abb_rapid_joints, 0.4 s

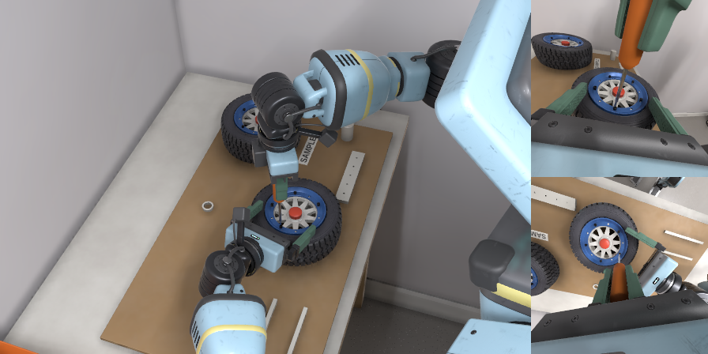R joints 104 2 -84 62 -93 95 12, 540 20 193, 0 1 -100, -74 67 0, 22. L joints 66 31 -66 78 -50 43 -79, 537 15 98, 10 -96 -27, -99 -10 0, 110. Torso joints 488. Base. Camera 43 627 1078, 45 -51 -74, -78 -63 -4
T_ROB_R: MoveAbsJ [104.4,1.7,-83.5,62.2,-93.2,95.2,12.5], vmax, fine, tool0;
T_ROB_R: g_MoveTo 21.9;
T_ROB_L: MoveAbsJ [66.1,30.6,-65.6,78.1,-50.5,43.2,-79.4], vmax, fine, tool0;
T_ROB_L: g_MoveTo 109.6;
Set_torso [488.0];
Set_base [0.0,0.0,0.0];

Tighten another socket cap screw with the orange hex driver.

T_ROB_R: MoveAbsJ [104.8,1.7,-84.2,61.7,-92.2,94.9,-41.9], vmax, fine, tool0;
T_ROB_R: g_MoveTo 12.7;
T_ROB_L: MoveAbsJ [66.3,30.5,-66.1,77.7,-50.8,43.3,-79.0], vmax, fine, tool0;
Set_base [-0.1,-0.1,0.0];
